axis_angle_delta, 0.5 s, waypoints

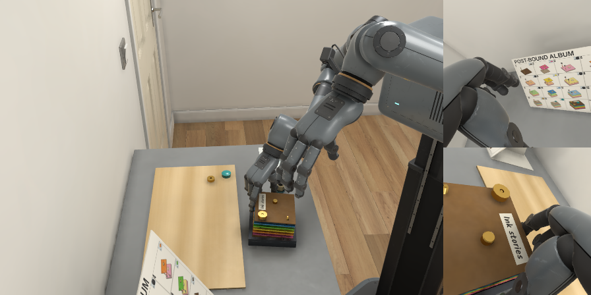R 381 -299 927, 0 1 -100, 100 5 0, 58, tips 17 -4 123, 28 98 125, 6 43 75, -13 40 67. L 604 59 1367, 0 0 -100, -100 0 0, 96, tips 17 13 122, 29 -106 123, 6 -107 125, -18 -107 121. Base. Camera 1103 477 1858, -49 -66 -58, -79 61 -3

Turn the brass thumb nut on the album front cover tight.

right position: 0.5 -0.5 -0.3; rotation: -0.07 -0.05 1.00 0.3; gripper: 5.6; thumb: 0.0 0.0 0.0; index: -0.1 -0.6 0.1; middle: 0.0 0.0 0.0; ring: 0.0 0.0 0.0
left position: -0.1 0.1 0.0
base: 0.0 0.0 0.0
